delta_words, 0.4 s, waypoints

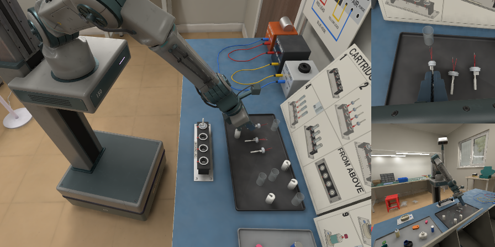R 199 610 506, 59 81 4, 14 -5 -99, 2. Base. Camera 652, -3 76 65, 100 4 0

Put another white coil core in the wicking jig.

R left 30 up 44 near 6 tipnear 25 ccw 19 tipright 6 close 2 B500500500
